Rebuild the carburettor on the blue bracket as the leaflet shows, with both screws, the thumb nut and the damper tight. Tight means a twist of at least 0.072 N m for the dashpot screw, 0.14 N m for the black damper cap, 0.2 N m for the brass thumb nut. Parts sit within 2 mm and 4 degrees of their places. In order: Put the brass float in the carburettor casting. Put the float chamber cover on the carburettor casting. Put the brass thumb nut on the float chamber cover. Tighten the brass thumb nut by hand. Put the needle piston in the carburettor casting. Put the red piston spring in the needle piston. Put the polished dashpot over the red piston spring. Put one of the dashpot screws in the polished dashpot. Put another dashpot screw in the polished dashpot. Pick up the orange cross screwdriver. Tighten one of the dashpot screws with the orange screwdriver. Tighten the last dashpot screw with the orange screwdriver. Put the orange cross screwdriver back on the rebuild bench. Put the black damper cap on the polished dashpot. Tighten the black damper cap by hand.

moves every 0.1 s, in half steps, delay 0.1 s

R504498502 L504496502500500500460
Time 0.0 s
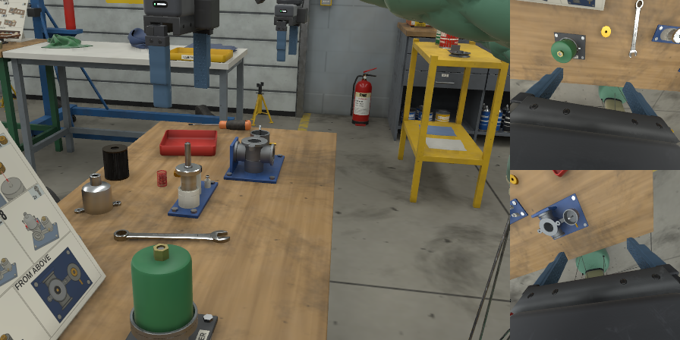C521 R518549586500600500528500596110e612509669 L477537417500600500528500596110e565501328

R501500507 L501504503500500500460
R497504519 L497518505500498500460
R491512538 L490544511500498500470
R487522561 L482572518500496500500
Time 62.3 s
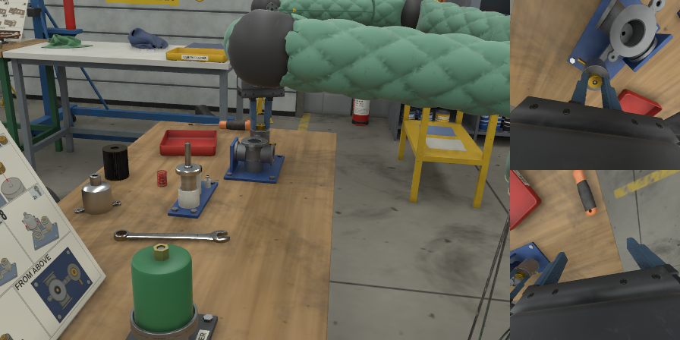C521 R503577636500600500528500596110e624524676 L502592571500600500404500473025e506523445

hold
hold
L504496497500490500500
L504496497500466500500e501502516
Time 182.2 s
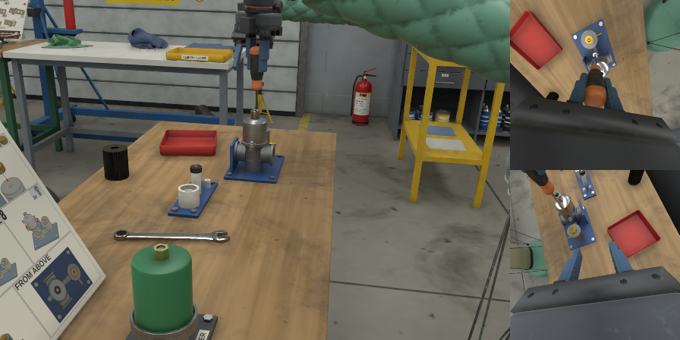C521 R490560604482575436404500527050e621526676 L499553558500600500584500446029e514488432

L507496495500390500500e510476516
L508496497500390500500e511474517
L509496500502386501500
L507496499502386501500e511472522
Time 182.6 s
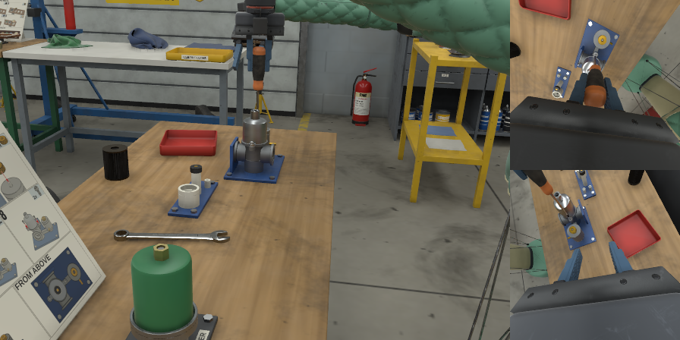C521 R490560604482575436404500527050e621526676 L500553557500600500597500525029e517480433

L504496500500390500500
L504494500500388500500e515468528
L505496503500390500500
L505496503502386501500e520466531
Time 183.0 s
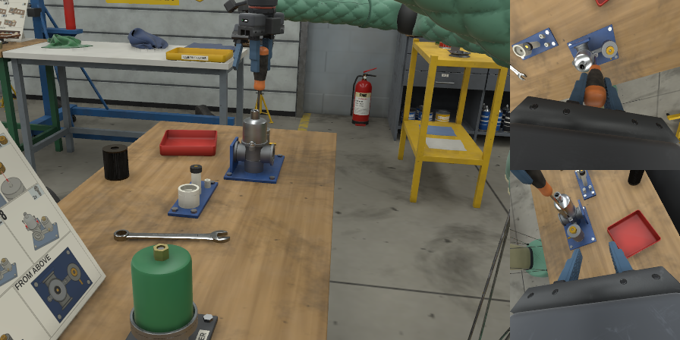C521 R490560604482575436404500527050e621526676 L501553558500600499548500588029e522471435

L503498504502388501500
L501494503500386500500e522464536
L499496502500390500500
L499496502499408502500e521470538
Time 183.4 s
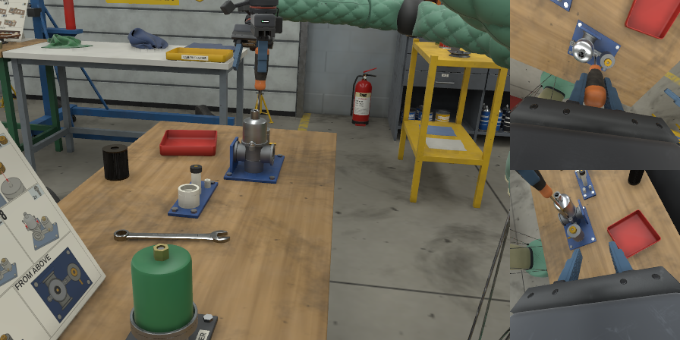C521 R490560604482575436404500527050e621526676 L501553559500600500470500595029e527462440

L500500500502430501500
L501498498502462501500
L500496496500486500500
hold
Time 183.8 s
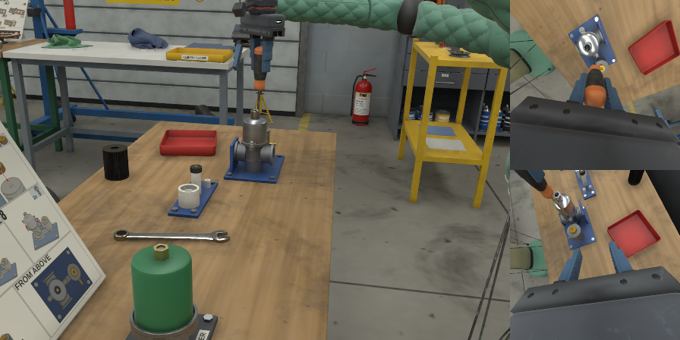C521 R490560604482575436404500527050e621526676 L501553560500600500433500574029e530458442

L501496498500500500500
L503498499
L504500497500508500500
L504502497500518500500
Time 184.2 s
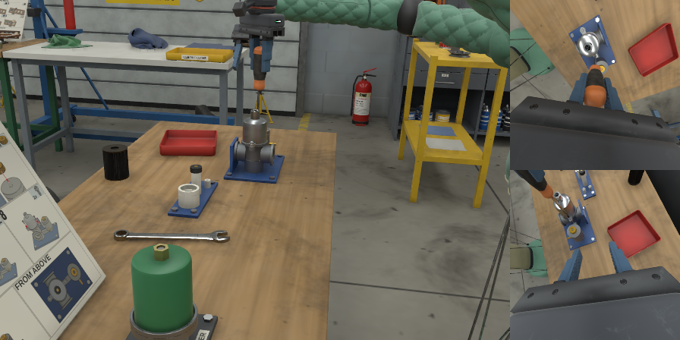C521 R490560604482575436404500527050e621526676 L501553560500600500433500574029e530458442

L503502495500530500500e483526507
L503500495500542500500
L503500495500554500500
L503500495500564500500e473542500
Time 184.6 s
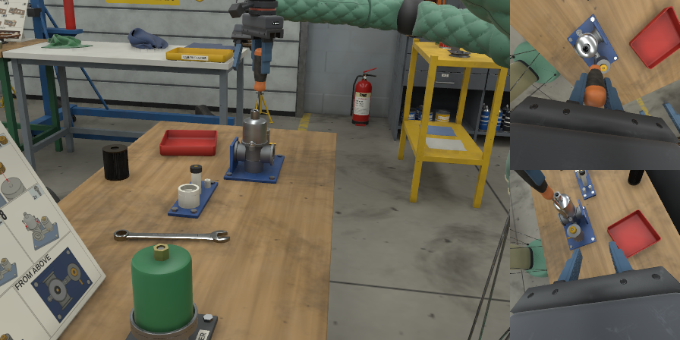C521 R490560604482575436404500527050e621526676 L501554560500600500454500589029e527462440

L502500492500584500500e472546497
L502500492500604500500e467556494
L500500491500614500500e463564492
L500500491500620500500e465562493
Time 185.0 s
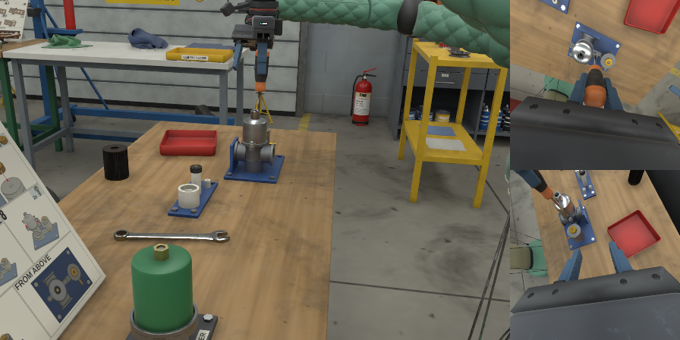C521 R490560604482575436404500527050e621526676 L502554559500600500518500598029e522470436

L498500490501618498500e469560495
L497500492500620500500e471560499
L497500494498616499500
L496500495498618499500e475556510
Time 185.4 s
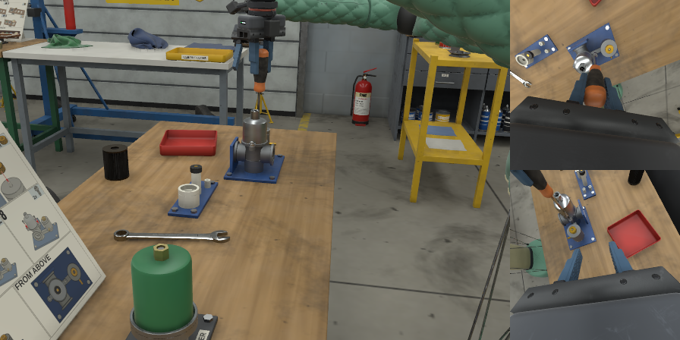C521 R490560604482575436404500527050e621526676 L501554558500600500586500551029e517480432

L496500495498616499500
L496500495500612500500e481548510
L495500497500612500500
L496500500500614500500e484544514
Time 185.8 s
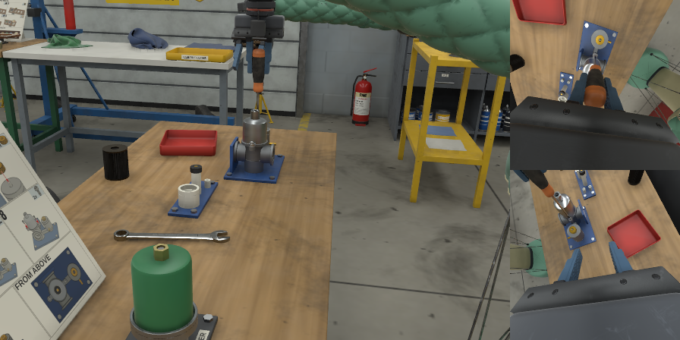C521 R490560604482575436404500527050e621527676 L499554557500600500595500470029e514489431

L497500501499610502500
L499500502499612502500e486538518
L499500502500614500500
L499500502500614500500e488538519
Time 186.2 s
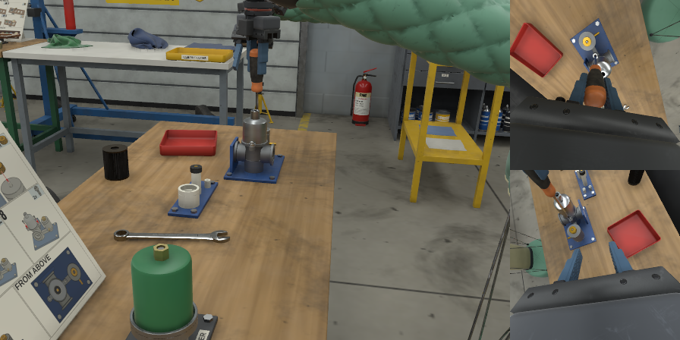C521 R490560604482575436404500527050e621526676 L499554558500600500544500410029e511496432

L501500503500612500500
L503500504500612500500e490536520
L503500504500610500500
L505500503500614500500e491534518
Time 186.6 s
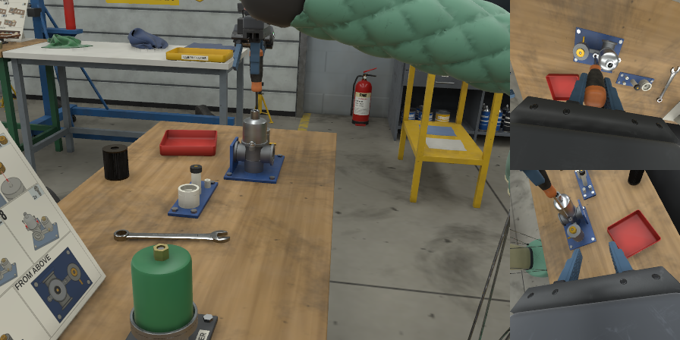C521 R490560604482575436404500527050e621526676 L498554559500600500474500403029e510500433

L506500501500602500500
L506500501500586500500e494526517
L504500500500560500500
L503500499500528500500
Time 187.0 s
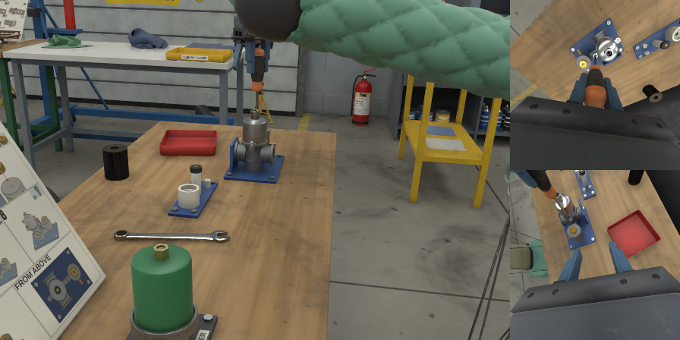C521 R490560604482575436404500527050e621526676 L499554560500600500413500451029e509505434

hold
hold
hold
L503494499
L503488499499496502500
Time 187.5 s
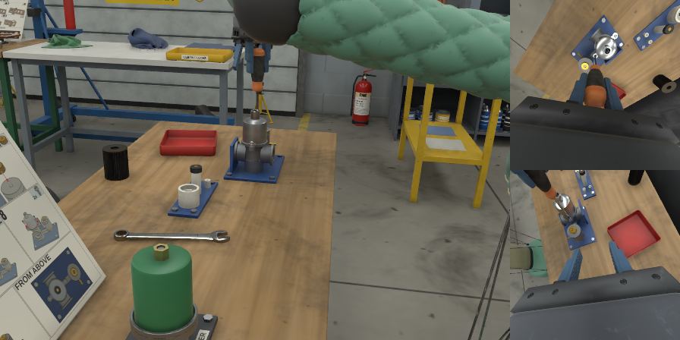C521 R490560604482575436404500527050e621526676 L499554560500600500410500457029e509505434

L501486498499474502500
L500490496500448500500e502492510
L499494493502420501500e503486506
L497496492502400501500
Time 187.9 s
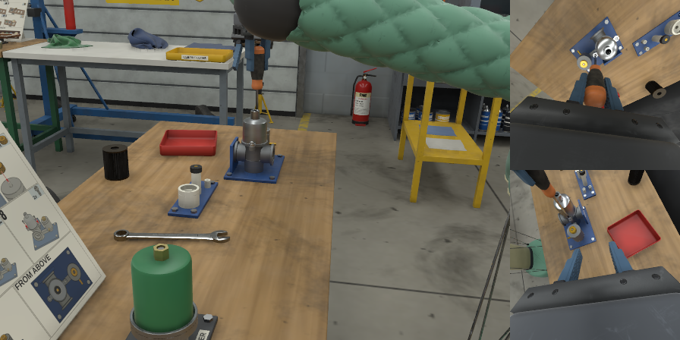C521 R490560604482575436404500527050e621526676 L499553560500600500423500436029e510502434

L497498492500390500500e503488506
L497496492500388500500e505480512
L502494492500388500500
L503496490500388500500e505482507
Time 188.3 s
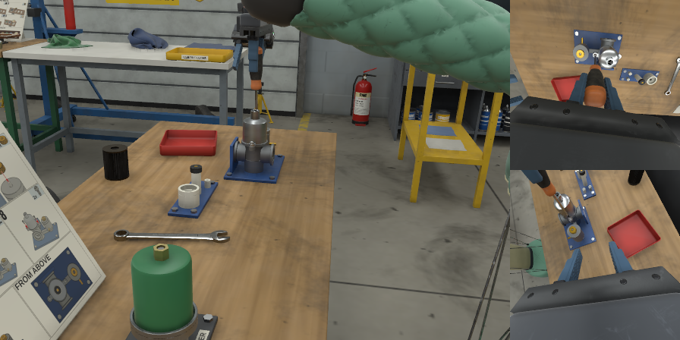C521 R490560604482575436404500527050e621526676 L498553559500600500492500400029e511497433

L504496488500386500500e506480505
L505496491500388500500e507478508
L506496492500388500500e508478511
L505496494500390500500e508476511
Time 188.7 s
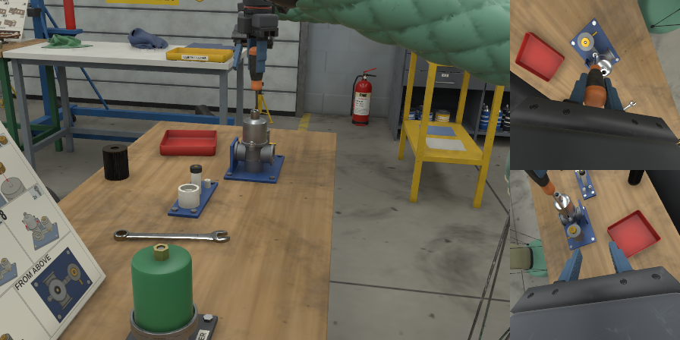C521 R490560604482575436404500527050e621526676 L499553558500600500567500426029e513490431

L507496495500386500500e509476514
L509496496500388500500e509476514
L509496496499390502500e510476516
L510496498500386500500e510474519
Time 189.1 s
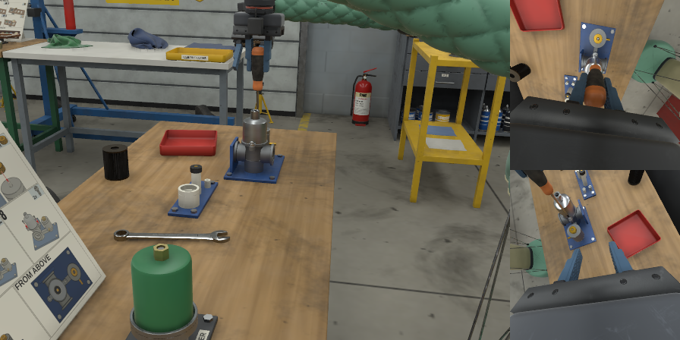C521 R490560604482575436404500527050e621526676 L500553557500600500600500499029e516483432

L509496500500388500500e511474522
L506496501502390501500e513470523
L506496501501386503500
L506496501500386500500e517468529
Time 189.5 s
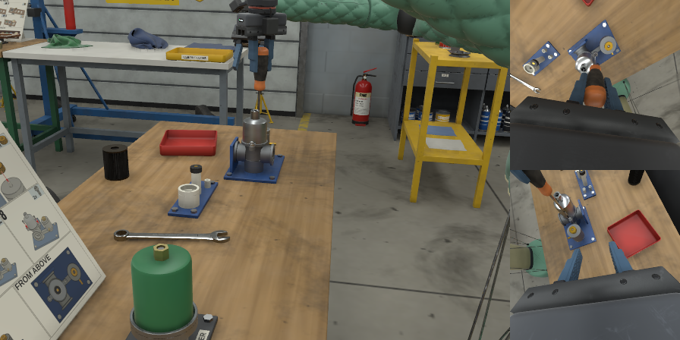C521 R490560604482575436404500527050e621526676 L501553558500600500576500564029e519476433

L505496503500388500500
L502494505502390501500e518468534
L502496505502386501500e522464536
L501496503500392500500
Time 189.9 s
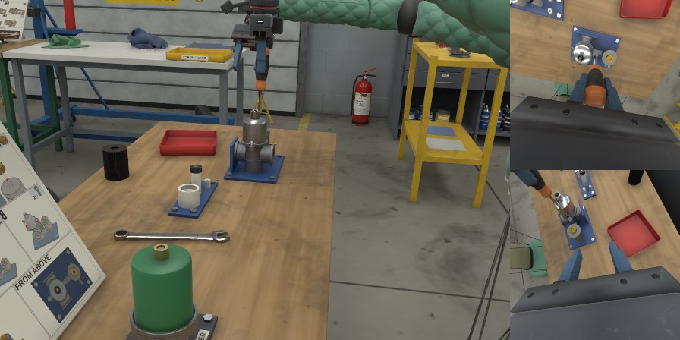C521 R490560604482575436404500527050e621526676 L502553559500600500495500600029e526464438

L501496503500408500500e517476536
L499498502502432501500
L501498498502462501500
L500498496
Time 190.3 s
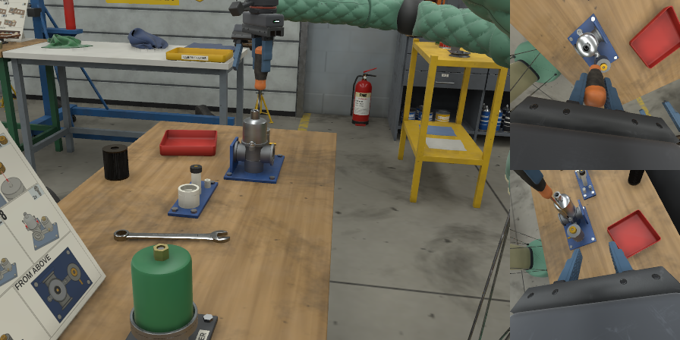C521 R490560604482575436404500527050e621526676 L501553560500600500439500579029e530458441

L500496496500498500500
hold
hold
L504500497500508500500
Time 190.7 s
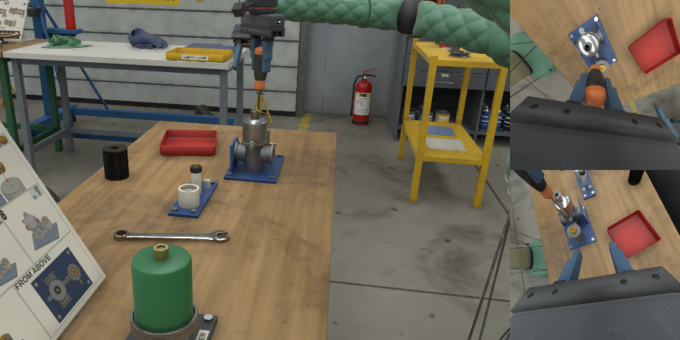C521 R490560604482575436404500527050e621526676 L501553560500600500437500577029e530458441

L504502497500518500500
L503502495500530500500e484526510
L503502495500542500500
L503500495500552500500
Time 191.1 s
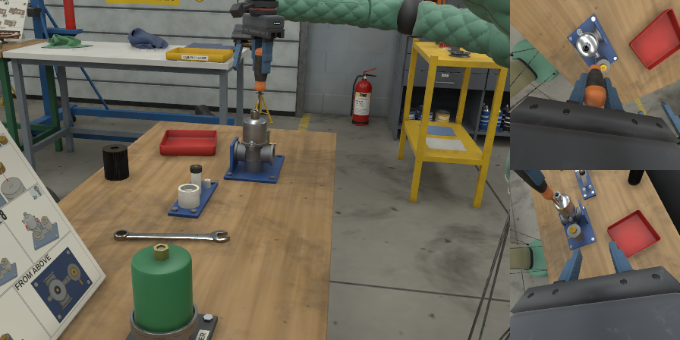C521 R490560604482575436404500527050e621526676 L501554560500600500450500587029e528461440

L504500493500564500500e474542502
L502500492498584499500e471548496
L503500490498604499500e465558493
L499500488499616497500e463564492
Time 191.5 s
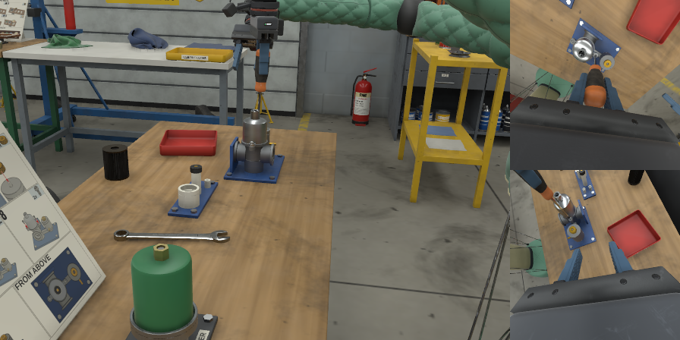C521 R490560604482575436404500527050e621526676 L502554559499600500501500600029e523468437

L498500490499618497500e467562494
L498500490498614499500e470562498
L497500492498618499500e470560501
L495500493498616499500
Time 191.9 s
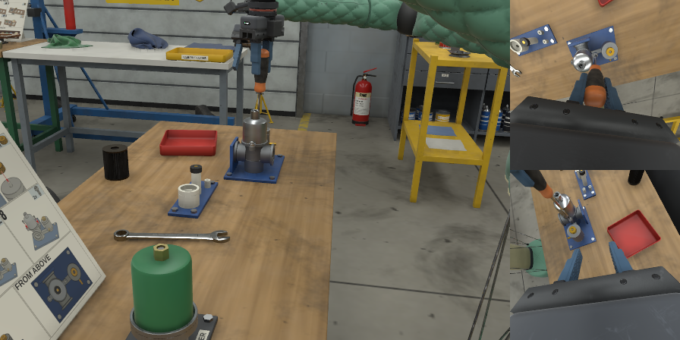C521 R490560604482575436404500527050e621526676 L501554558499600500576500565029e518478433

L494500495498618499500e475556505
L494500495498614499500e480550508
L495500497498616499500e482548513
L496500498499614502500
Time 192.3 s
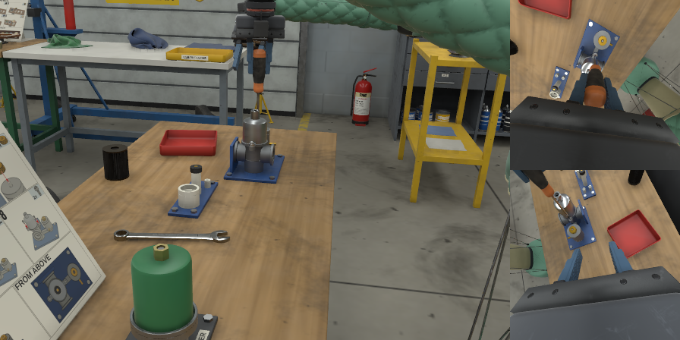C521 R490560604482575436404500527050e621527676 L500554557500600500599500486029e515487431

L496500500499614502500e483544516
L497500501500612500500
L496500503500612500500e485540519
L498500504500612500500
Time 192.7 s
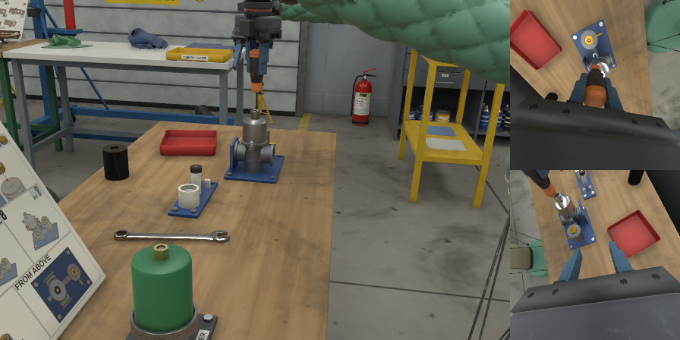C521 R490560604482575436404500527050e621526676 L499554558500600500557500418029e512494431

L500500504500616500500e489538521
L502500505500616500500
L504500505500616500500e490536520
L504500505500618500500
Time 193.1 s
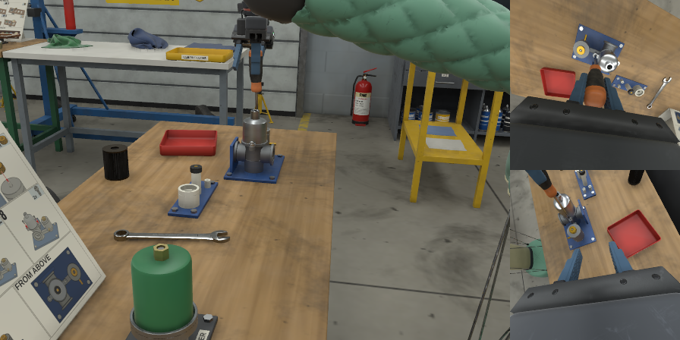C521 R490560604482575436404500527050e621527676 L498554559500600500488500401029e511499433

L505500503500614500500e492532516
L506500501500600500500
L506500501500576500500
L504500500500546500500e496516516
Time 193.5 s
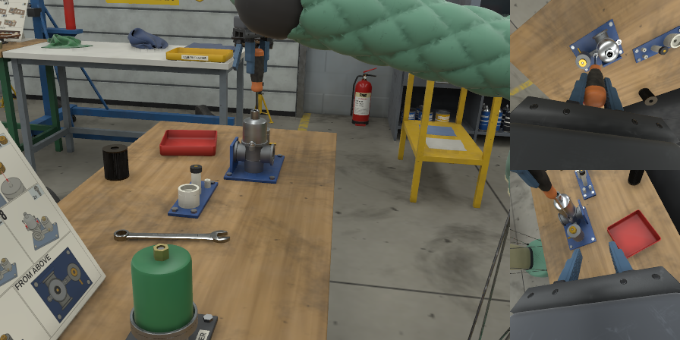C521 R490560604482575436404500527050e621526676 L499554560500600500416500446029e509505434

hold
hold
hold
L503494499
L501488498500496500500
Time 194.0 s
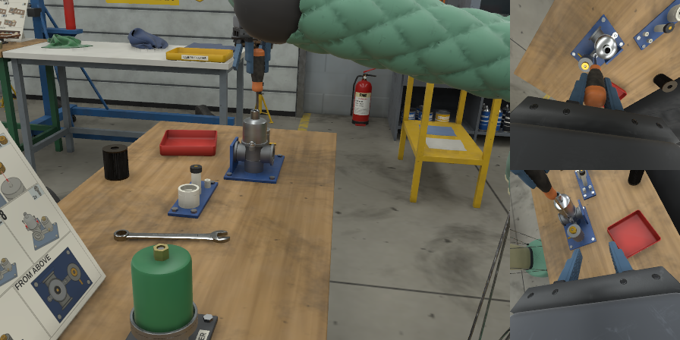C521 R490560604482575436404500527050e621526676 L499554560500600500409500458029e509505434

L502486496500474500500
L500490496499448502500
L499494493499420502500e503490508
L497496492500400500500e504482509
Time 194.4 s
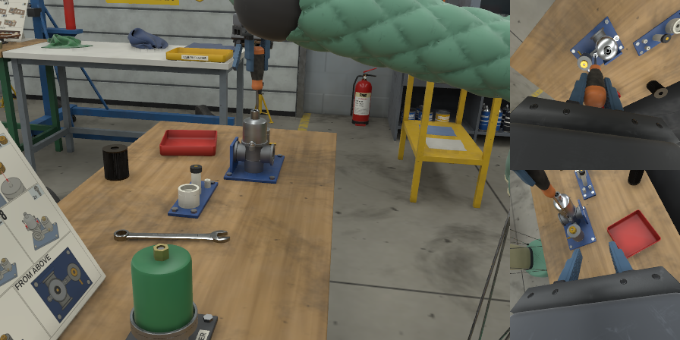C521 R490560604482575436404500527050e621526676 L499553560500600500423500437029e509503434

L497496492502390501500
L500496491502388501500e503486506
L501498489500388500500e505482507
L501496489500388500500e505482507
